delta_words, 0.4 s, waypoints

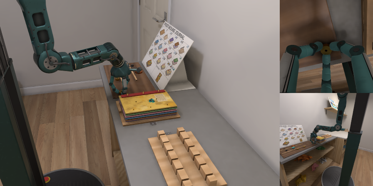R -94 606 1094, 0 100 0, -56 0 -83, 19, tips 0 -18 152, 15 8 151, -16 9 152. Base. Camera 630, 0 49 87, 100 0 0

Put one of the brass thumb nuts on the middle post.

R right 8 up 25 near 7 tipnear 1 ccw 4 close 15t500509496i488493494m514492493 B500500500
